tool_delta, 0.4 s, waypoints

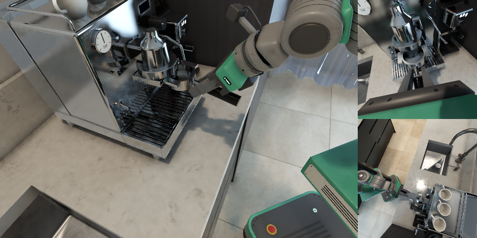R 19 334 399, -59 71 39, 55 0 84, 25. Camera 526, -6 74 67, 100 9 0

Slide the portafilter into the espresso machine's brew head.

R515494512500501498475
